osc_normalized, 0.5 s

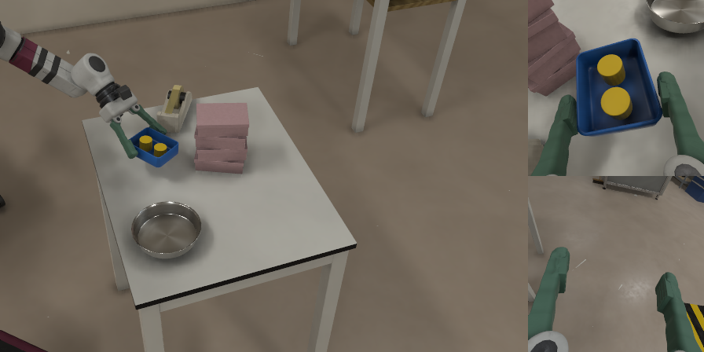R 448 -266 135, 84 40 -37, 44 -90 2, 100. L 288 525 76, 77 -16 -62, -15 -99 8, 90. Camera 962 -435 1071, -26 68 -69, 91 40 5

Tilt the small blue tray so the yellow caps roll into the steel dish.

[0.000, 0.000, 0.000, 0.000, 0.000, 0.000, -1.00, 0.038, -0.123, 0.159, -0.197, 0.109, 0.112, -0.63]
